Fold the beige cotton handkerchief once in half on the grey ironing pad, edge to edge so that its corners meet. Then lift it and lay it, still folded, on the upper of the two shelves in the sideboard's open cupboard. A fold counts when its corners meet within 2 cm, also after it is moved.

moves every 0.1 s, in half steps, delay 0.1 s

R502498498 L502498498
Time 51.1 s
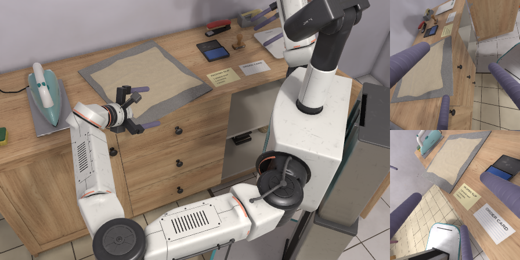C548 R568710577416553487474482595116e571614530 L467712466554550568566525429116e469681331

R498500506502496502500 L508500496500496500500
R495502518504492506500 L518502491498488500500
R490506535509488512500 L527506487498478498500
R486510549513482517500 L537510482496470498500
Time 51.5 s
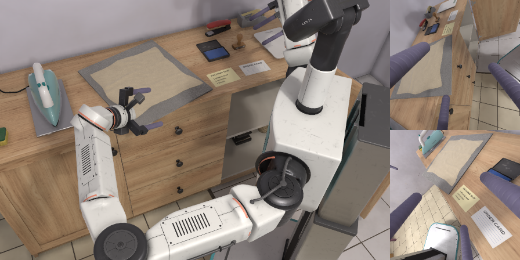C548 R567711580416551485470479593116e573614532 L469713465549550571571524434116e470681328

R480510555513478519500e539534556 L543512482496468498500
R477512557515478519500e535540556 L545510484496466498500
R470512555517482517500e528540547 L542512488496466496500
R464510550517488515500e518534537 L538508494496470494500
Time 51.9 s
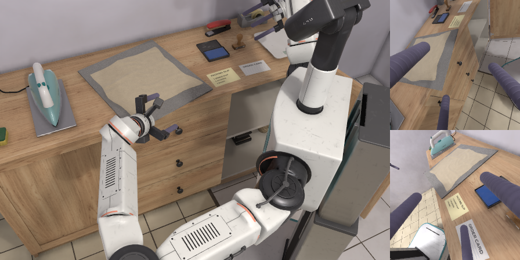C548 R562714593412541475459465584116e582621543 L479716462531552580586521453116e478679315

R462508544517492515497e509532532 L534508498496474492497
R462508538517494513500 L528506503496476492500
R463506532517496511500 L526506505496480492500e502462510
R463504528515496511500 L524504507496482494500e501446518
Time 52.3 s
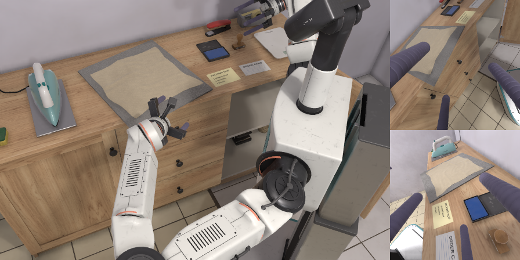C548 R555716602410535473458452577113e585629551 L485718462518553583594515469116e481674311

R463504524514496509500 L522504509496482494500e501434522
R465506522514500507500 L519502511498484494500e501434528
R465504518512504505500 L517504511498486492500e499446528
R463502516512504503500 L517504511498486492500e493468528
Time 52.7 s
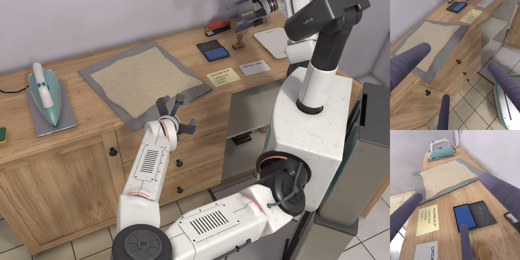C548 R545719609409532475460440569113e584633554 L490719465509555583598510483113e482660316

R463502516514502503500 L517504511498486492500e489484525
R459504516514502505500 L517502515498486492500e483500525
R451506516516504505500 L515504521498484490500e475518529
R445506517518506505500 L517504527498482490500
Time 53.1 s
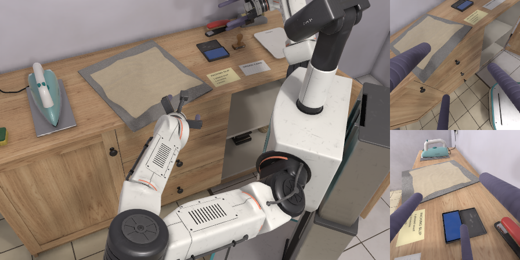C548 R536720613407531480463432563113e579635554 L494720469504556583600503493113e480656321

R439506517520508505500 L517504529499480488500
R423506517524512503500e437504483 L518506541499476484500
R407510514528516499497e415504470 L518508553499472480497
R400512512530518497500e412502460 L515508559501470478500
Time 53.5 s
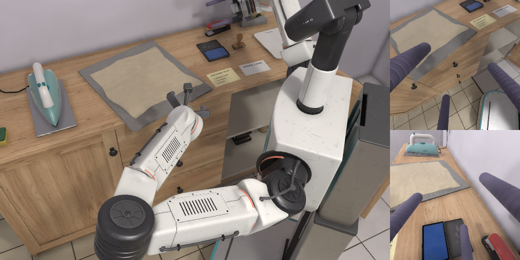C548 R523722617405531489469422554113e570636552 L497722476497558582600494507113e473661332

R402510508528518497500e414504454 L513508559501470478500
R410508504524518493500e416504448 L511508558501472478497
R418508502522520491500e417506440 L509510558503472478500
R420508498522520491500e433500441 L505510556503470478500
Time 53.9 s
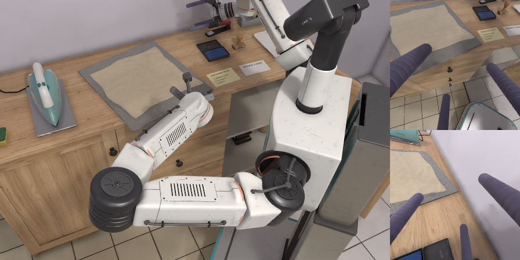C548 R501725620407535508471413541110e551636542 L500724490489559580593477529109e465666352

R422508496520520489500e448496446 L503510556503470478500
R430508493516518489497e460494452 L501510556503472480500
R438510491511518487497e458502450 L500512554505472480500
R442510491509518488500e447512442 L498512554505472478500
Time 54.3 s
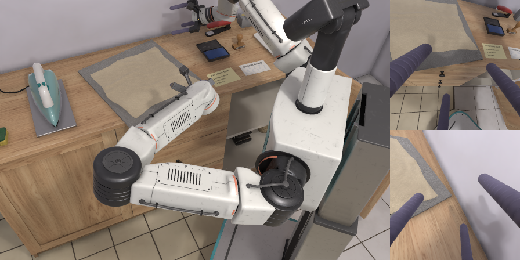C548 R481728620413540529469411532107e539635531 L500727505481561577576460550109e463672370

R441508489509516488500e441520437 L496510552505472480497
R443508489509516488500e441526435 L494512550507470480497
R447510488507518488500e447530436 L494512550507470480497
R457510488504516490500e458526446 L494512550507472480500
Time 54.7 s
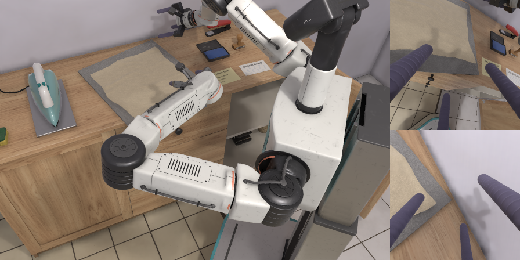C548 R468731618422546542464412531107e527638517 L499730517474562574555446564106e464678385

R463508486502514490500 L492512548509472480500
R467508487502512490500 L492512546509472482500
R467508485502512490500 L492512546509470482500
R469510485500514490500 L490512546509470482500
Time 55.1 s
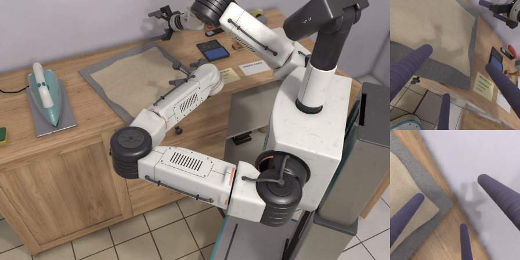C548 R460734616431552550461415534107e519642506 L497734529468562571530435570106e467685398

R471512485500514492500 L488512547509472482500
R477512485500512492500 L488512545509472482500
R481512485498510494500 L488512545511470481500
R485510487496510494500 L490512544511470483500
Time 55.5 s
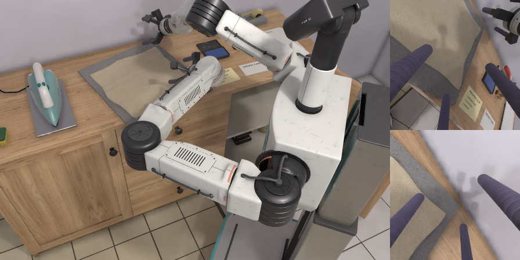C548 R454737614439556555459417538107e516646499 L495737538462563568507429570106e472691409

R489510488496510494497 L488514545511470483500
R491510486496510494500 L486512545513472483500
R491512484496508496500 L488512543513472483500
R489512484496508496500 L488512539511472483500
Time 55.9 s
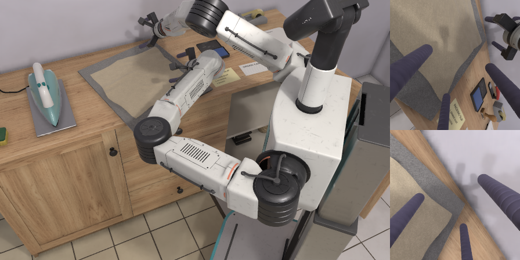C548 R451741611446561558459421545104e515646498 L492741550455563563478424561106e479698419

R493512488496508496500 L490510535511476485500
R496506490496506496500 L493508526510482490500
R498502492498504498500 L495504516506488494500
L498498506
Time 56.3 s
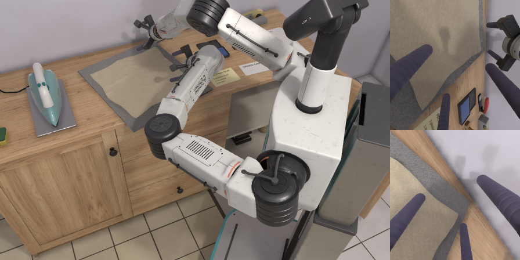C548 R449743609451564559459423549104e516645499 L489743558452564559461423551106e485703427

hold
hold
L500498498500500500500
hold
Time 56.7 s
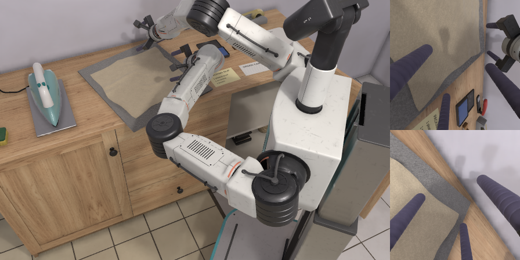C548 R449743609451564559459423550104e516645499 L489743558451564559459423550106e486703428

hold
hold
R504496496 L502496496
R504494494 L502494496
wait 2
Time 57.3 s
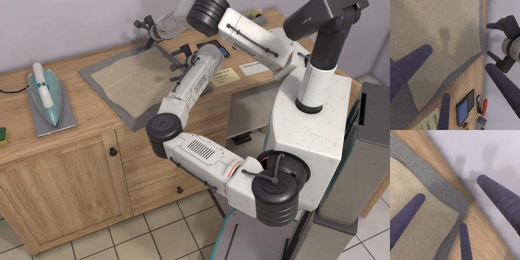C548 R449743608451564559459423550104e516644498 L489743558451564559459423550106e486703428

hold
R502500498 L502498498
R502502498 L502502498
R502506498 L502506498
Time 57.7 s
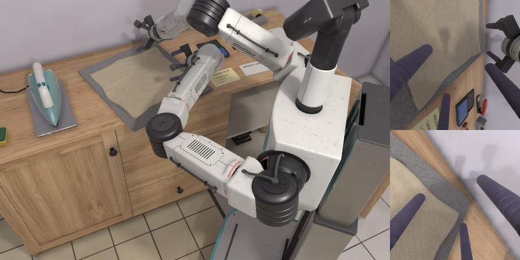C548 R449743608451564559459423550104e516645498 L489743558451564559459423550106e486703428

R502508498 L502508498
R502508498 L502510498
R502508500 L500510498
R502510500 L500508498
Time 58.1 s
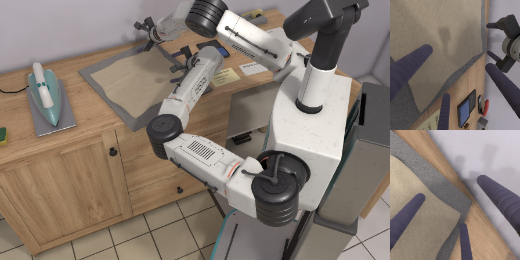C548 R449746609451564559459423550104e515646498 L489746559451564559459424550106e487704428

R502510498 L502508498
R500508498 L502508498
R502508498 L502508498
R502508498 L500508498
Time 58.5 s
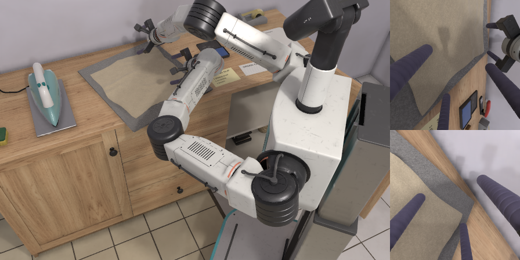C548 R449748609451564559459423550104e514649498 L489748559451564559459423550106e487705428

R502508498 L500508498
R502506500 L502508498
R502508500 L502508498
R500508498 L502508498
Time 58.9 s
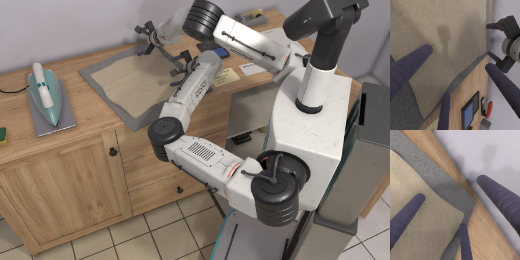C548 R449750609451564559459423550104e513651498 L489750559451564559459424550106e488707428

R500508496 L500508498
R500508498 L500508498
R502508498 L502508498
R502508498 L502510498
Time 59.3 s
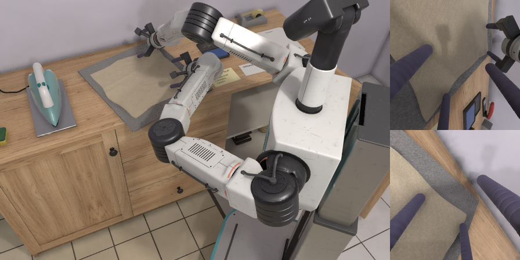C548 R449753609451564559459423550104e512654498 L489753559451564559459423550106e488708428

R502508498 L500510498
R502508498500502500500 L500508498
R502496498500500500500 L500498498
R502496498
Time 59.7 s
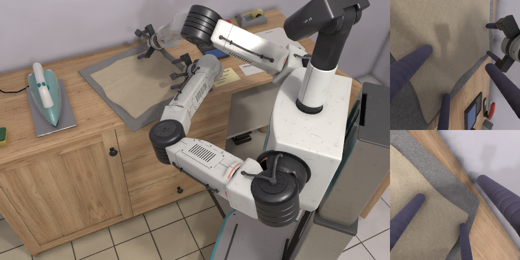C548 R449755609451564559459423550104e511656498 L489754559452564559459423550106e488710428

hold
hold
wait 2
R502502498500502500500 L500502498
R502506498 L500506498
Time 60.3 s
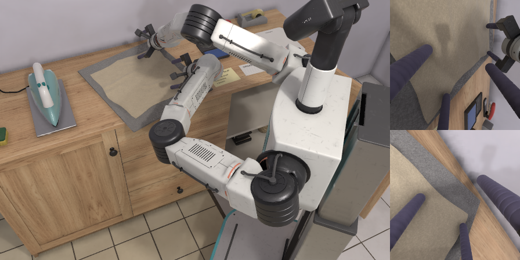C548 R449754609451564559459423550104e511655498 L489754559452564559459424550106e488709428

L500506496500498500500
hold
L500506498
L500506498500500500500
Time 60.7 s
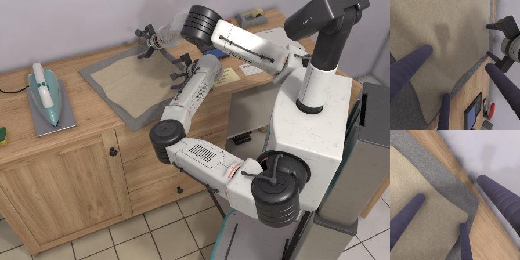C548 R449755610451564560460423550104e511656498 L489754559451564559459423549106e488710428

hold
R502506496500500500494 L500506498500500500492
R500508494 L500508496
R498510492498498498488 L498510494498500500486
R498508492 L496508492
R500506494500500500495 L496506492498500500494
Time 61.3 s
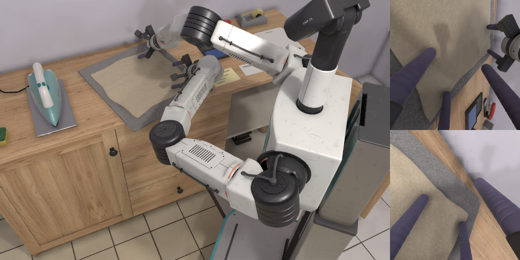C548 R449755609451564559459423549092e511656498 L489755559451564560459423549093e488710428

R498508492 L494506490
R498508490500500500494 L494506490500500500495
R498508490 L496506492
R498508492500500498494 L496506492498500500494
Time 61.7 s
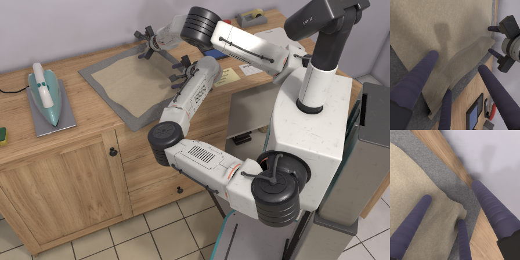C548 R448756608451564559459423550080e510656497 L489756557452564560459423549080e487710427

R498508492 L496508492
R498506492500500500494 L496506492500498500494
R498508490 L496506490
R498506490500500500494 L496506490500500500494
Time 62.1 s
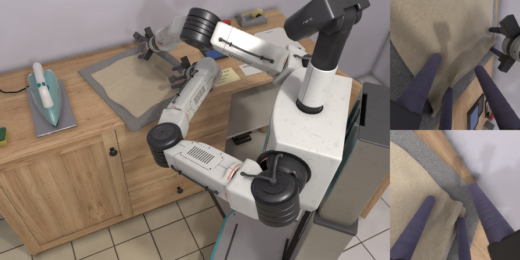C548 R447756607452564559459423550067e510657496 L488756556452564559459423549068e486711426

R498508490 L496506490
R498506492500500498495 L496506492498500500495
R498508492 L496506492
R500508492498500500494 L496506492500500500494
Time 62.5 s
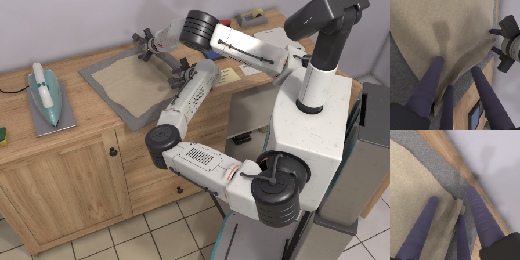C548 R446757605452564560459423549056e510657495 L487757555451564559459423550056e486711425

R498508490 L496508492
R498506492500500500494 L496506492498500500494
R498508490 L496508490
R498506492500500500494 L496506490500498500494
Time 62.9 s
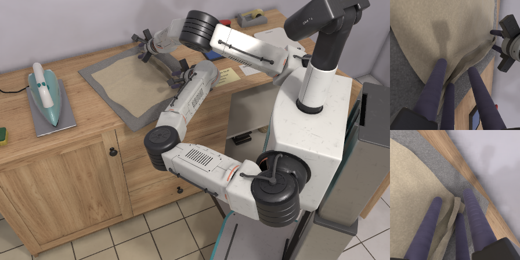C548 R446757604452564559459423550044e509658494 L487757554452564559459423550044e485711423

R498508490 L496508490
R498506492500500498495 L496506492498500500494
R498508490 L496508492
R498508492498498500494 L496506492500500500494
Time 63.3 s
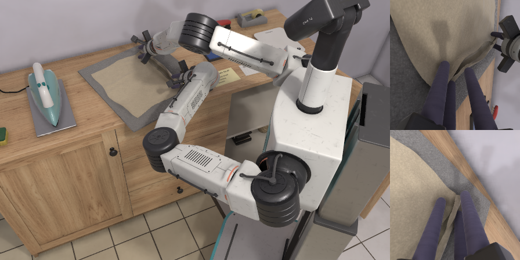C548 R445758603452564560459423549032e509659493 L486758553451564559459423549032e484712422

R498508490 L496506490
R500506492500500500494 L496506492498500500494
R498508490 L496508492
R498508492500500500493 L496506490498498500495
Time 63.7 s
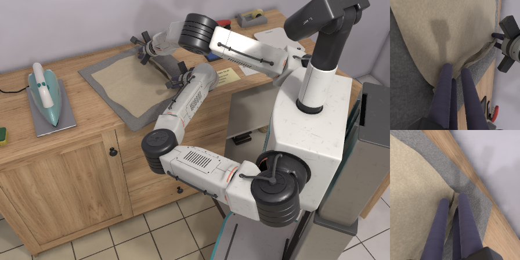C548 R444759602451564559459423549020e509659492 L485758551451564560459423549019e483712421

R498508492 L496506490
R500506492498500498494 L498506492500500500493
R498508492498500498494 L498506492500500500486
R498506492 L498506494
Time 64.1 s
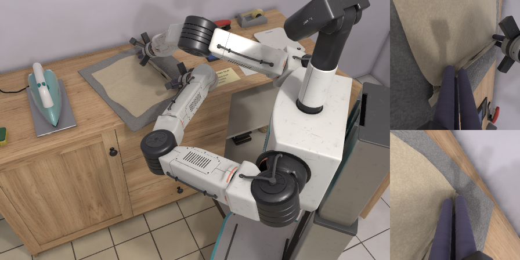C548 R444759601451564559459423549009e509659491 L484759550451564559459423549010e482712420

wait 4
L500498498500500500500
hold
hold
hold
